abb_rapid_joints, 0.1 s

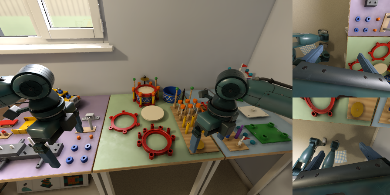R joints 85 43 -79 112 90 -99 38, 416 -159 217, 0 0 -100, 51 -86 0, 110. L joints 84 70 -72 129 96 -100 -31, 341 269 239, 1 -1 -100, 100 0 1, 110. Torso joints 367. Base. Head 6 33. Camera 117 10 568, 84 9 -54, 11 -99 0
T_ROB_R: MoveAbsJ [85.5,43.4,-78.8,112.1,90.1,-98.6,38.0], vmax, fine, tool0;
T_ROB_R: g_MoveTo 110.0;
T_ROB_L: MoveAbsJ [84.0,70.1,-71.8,129.5,95.9,-100.2,-30.5], vmax, fine, tool0;
T_ROB_L: g_MoveTo 110.0;
Set_torso [367.3];
Set_base [0.0,0.0,0.0];
Set_head [6.3,32.8];

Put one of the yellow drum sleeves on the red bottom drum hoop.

T_ROB_R: MoveAbsJ [85.5,43.3,-78.8,112.1,90.1,-98.6,38.1], vmax, fine, tool0;
T_ROB_L: MoveAbsJ [84.0,70.3,-71.8,129.5,96.0,-100.1,-30.6], vmax, fine, tool0;
Set_base [52.2,-30.1,3.1];
